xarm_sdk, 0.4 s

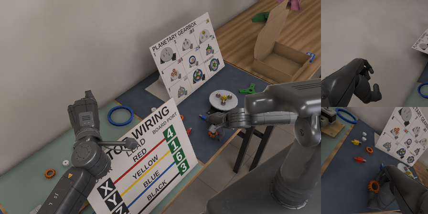R 433 -257 10, -1 0 -100, 99 -12 -1, 21, tips 17 22 107, 17 70 108, 6 45 63, -10 43 56, -22 42 51. L 518 204 346, 73 -15 -67, -62 27 -74, 19, tips 16 -23 106, 17 -71 108, 6 -43 74, -10 -40 66, -21 -39 60. Base. Camera -81 345 958, 58 -38 -72, -55 -84 0
right.set_servo_cartesian([433.2, -256.6, 9.5, -179.7, -0.2, 82.9])
right.set_gripper_position(184)
right.move_thumb(17.4, 21.7, 106.9)
right.move_index(16.7, 70.3, 108.2)
right.move_middle(6.0, 44.6, 63.1)
right.move_ring(-10.1, 42.5, 56.0)
right.move_little(-21.9, 41.6, 51.0)
left.set_servo_cartesian([517.8, 204.1, 345.7, -132.2, 5.9, -107.1])
left.set_gripper_position(170)
left.move_thumb(16.5, -23.1, 106.3)
left.move_index(17.0, -71.3, 108.1)
left.move_middle(6.0, -43.3, 74.4)
left.move_ring(-10.3, -40.1, 66.3)
left.move_little(-21.4, -39.1, 60.0)
base.move(0.0, 0.0, 0.0)

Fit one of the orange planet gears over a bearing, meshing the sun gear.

right.set_servo_cartesian([447.6, -278.3, 68.7, -179.6, 0.2, 85.1])
right.set_gripper_position(49)
right.move_thumb(16.5, 24.6, 105.0)
right.move_index(17.8, 65.3, 106.0)
right.move_middle(6.0, 44.6, 64.6)
right.move_ring(-10.1, 42.5, 57.0)
right.move_little(-20.9, 41.7, 52.0)
left.set_servo_cartesian([517.7, 204.3, 345.8, -132.2, 5.9, -107.1])
left.move_thumb(16.6, -22.3, 106.8)
left.move_index(17.0, -71.4, 108.1)
left.move_middle(6.0, -43.3, 74.5)
left.move_ring(-9.9, -40.1, 66.1)
left.move_little(-21.5, -39.0, 59.8)
